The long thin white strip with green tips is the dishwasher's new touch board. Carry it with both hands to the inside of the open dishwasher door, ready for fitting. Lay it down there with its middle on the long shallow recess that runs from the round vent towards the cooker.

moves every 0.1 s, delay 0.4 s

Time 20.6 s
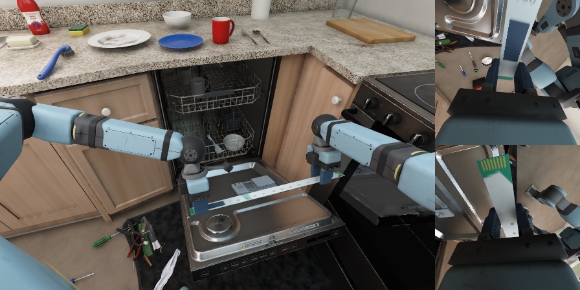C542 R583643362509592462528461412031e592568286 L484640332510592463528461412031e383570346

R501519501e501520500 L500520500e501520501
R501521501e500521500 L500522500e501521500
R501520501e500520500 L499521500e501521500
R500519501e501519500 L499520500e500520500
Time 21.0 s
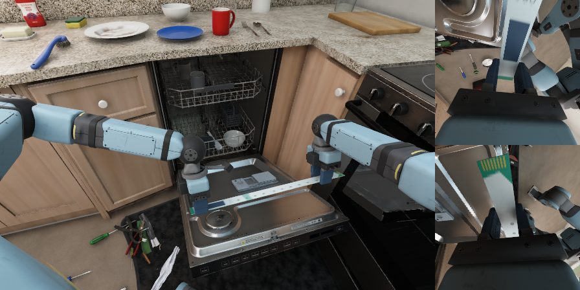C542 R583643362509592462528461412031e593568286 L485640332510592463528461412031e383570346

R501521500e500521500 L499522500e501521500
R501520500e500519500 L500521500e501520500
R501518501e500517500 L500519500e501518501
R501517501e501518500 L499518501e501518501
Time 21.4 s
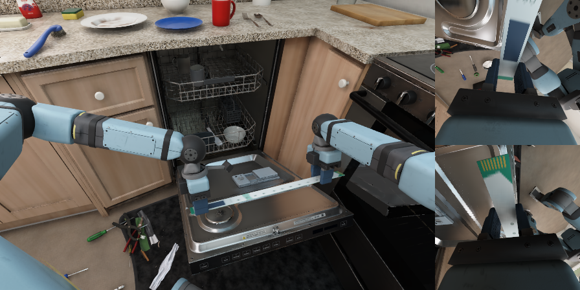C542 R582643362509592462528461412031e593568286 L484640332510592463528462412031e383570346

R501518501e501519500 L499519501e501519501
R501520501e501520500 L499521500e501521500
R501521500e500521500 L499522500e501522500
R501519500e501519500 L499520500e501519500
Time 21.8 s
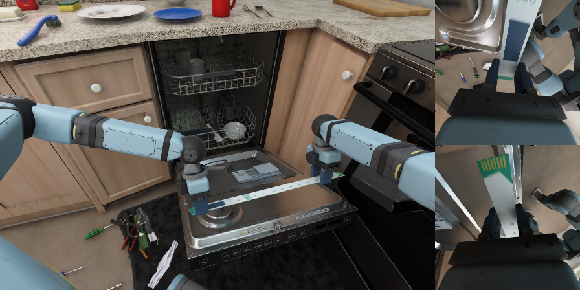C542 R583643362509592462528461412031e593568286 L485640332510592463528462412031e383570346

R501516501e502516500 L500516500e501517501
R501512501e504514500 L500513500e500516501
R501508501e503509500 L499509500e500511501
Le500505500
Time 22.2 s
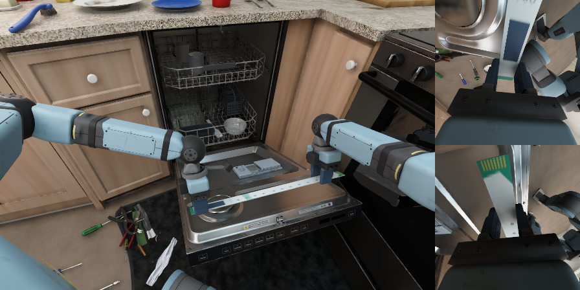C542 R583643362509592462528461412031e593569286 L484640332510592463528461412031e383571346

hold
hold
hold
hold
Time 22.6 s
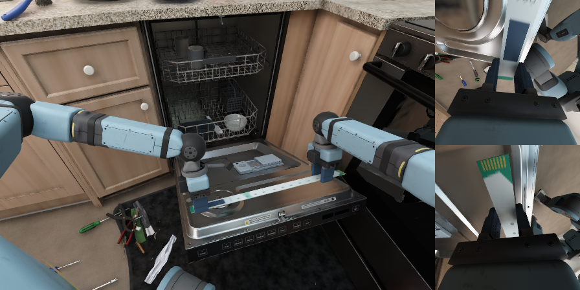C542 R583641362509592462528461412031e594567286 L485638332510592463528461412031e383569346

R500505502 L499506501
R500511503 L498512503
R500517503 L498519504
R500521503 L498523503499501500500
R500524501 L499526501
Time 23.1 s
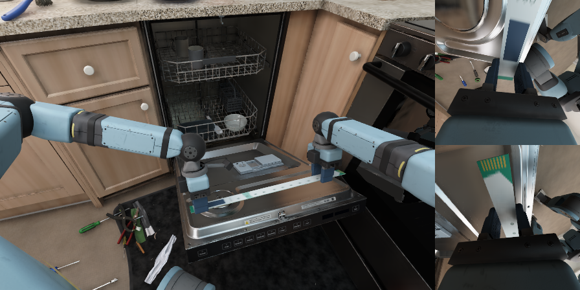C542 R583641362509592462528461412031e592568286 L485638332510592463528462412031e383570346

R501524499500501499500 L499526499
R502517498 L500518498
R501509498 L500511498
R501505499 L500506498500501501500
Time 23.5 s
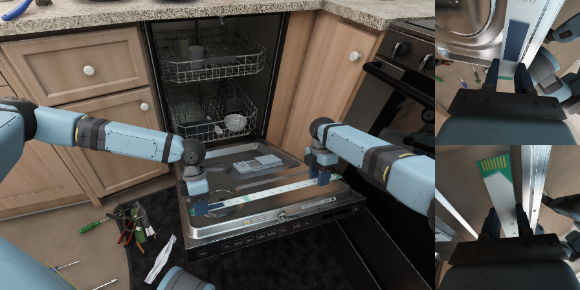C542 R582651363509592461528460412031e584574287 L484648333511592462528461412031e384574345

R501503500501501499510 L499504499
R501501500501501499509
hold
R499500500500500500500
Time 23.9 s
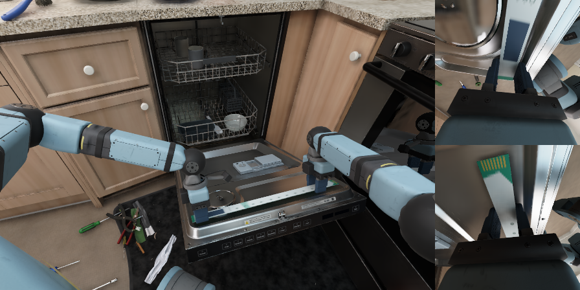C542 R582656362509592461528460413031e580577287 L484653332511592462528461412031e385576345

R499499501
R499494503
R498487505500500500520
R498477506 L501500499500498501500
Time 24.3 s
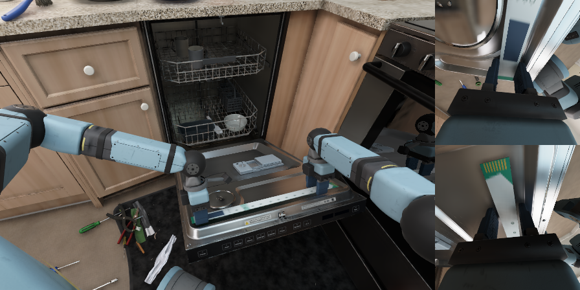C542 R583656362510592462527461412040e581577287 L484654332510592462527461412031e386577345

R498469505 L503499498499496502500
R499462503 L505499497499494503500
R499458501e527472500 L506498497499492504500
R500460500e523472498 L507498497498491505500
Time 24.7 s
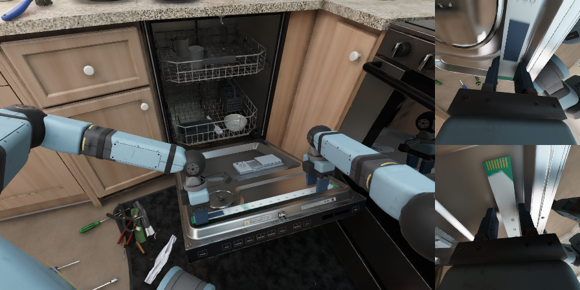C542 R582652363510592462527461412050e581574287 L484654332510592462528461412031e386577345

R500465499 L509498498498491505500
R500474499 L508499499498492504500e508500504
R500483500 L506499499499494503500
R500491500 L504499499499497502500
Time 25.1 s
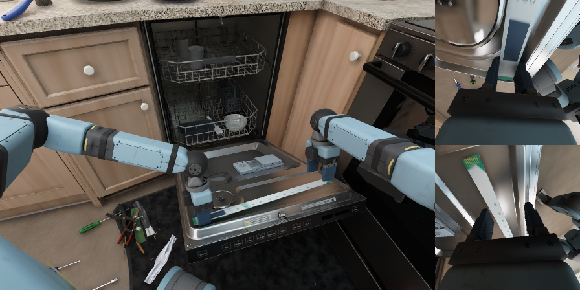C542 R582633365510592462527461412060e593563287 L487653331509592461541461417031e388577346

R500496500
hold
R500500500
hold
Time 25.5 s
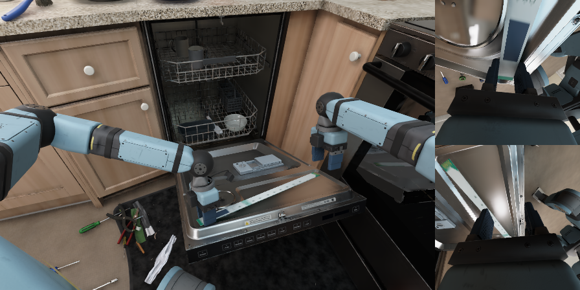C542 R582625365510592462527461412060e596558287 L490652331509592461550462422031e391578347

hold
L500500500500500501510
L500500500500500501509
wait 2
L500497501
L499492503
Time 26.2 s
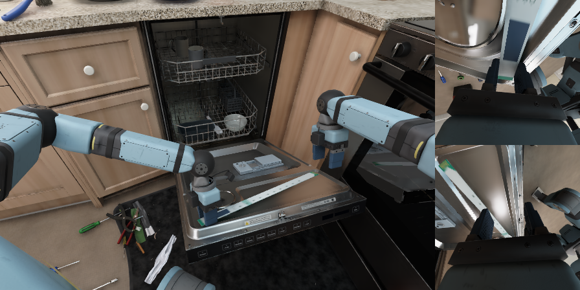C542 R582625364510592462527461412060e596558287 L490652331509592461551462423034e391578347

L499484506500500500520
L499473507
L499463505
L499456502
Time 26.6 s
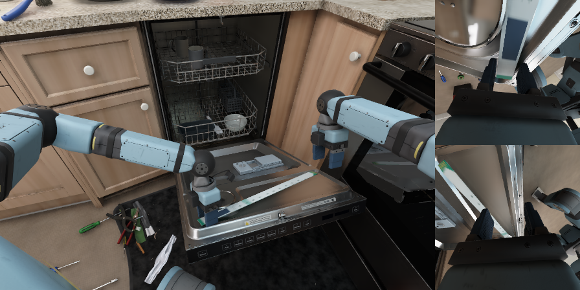C542 R582625364510592462527461412060e596558287 L490651331508591460551462423040e390577348

L500456501e494479504
L500461500e495483503
L500470500e497488502
L500479500
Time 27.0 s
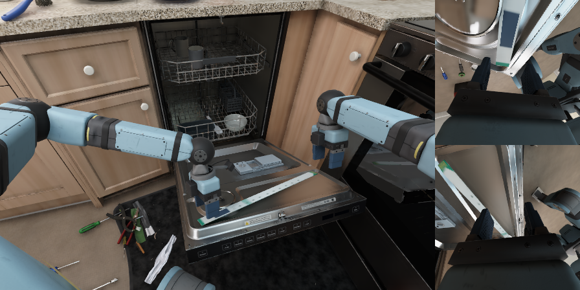C542 R582625364510592462527461412060e596558287 L489635333509592461551462423060e388571348

L500488500
hold
hold
hold
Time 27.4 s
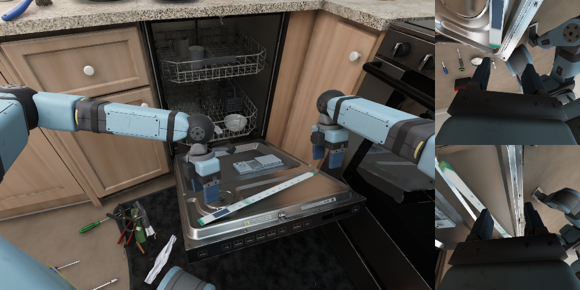C542 R582625364510592462527461412060e596558287 L489621333509592461551462423060e386565349

hold
hold
hold
hold
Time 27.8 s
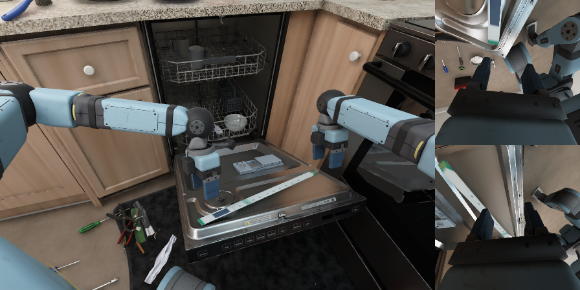C542 R582624364510592462527461412060e596558287 L489620333509591460551462423060e386564349

hold
hold
hold
hold
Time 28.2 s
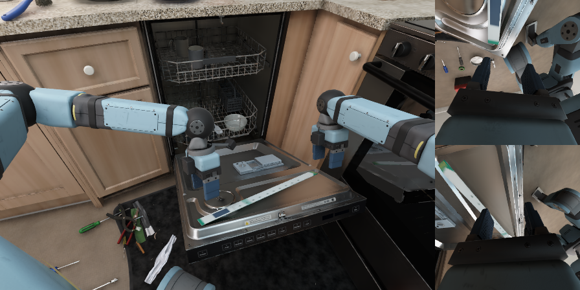C542 R582624364510592462527461412060e596558287 L489620333509591460551462423060e386564349

hold
hold
hold
hold
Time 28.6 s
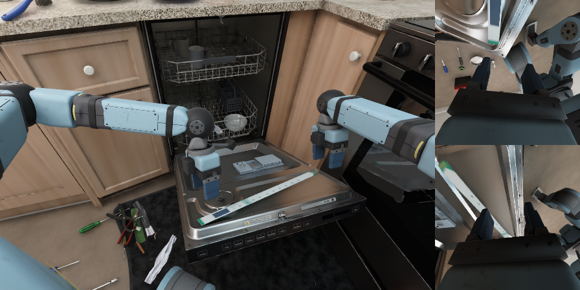C542 R582624364510592462527461412060e596558287 L489620333509591460551462423060e386564349

done
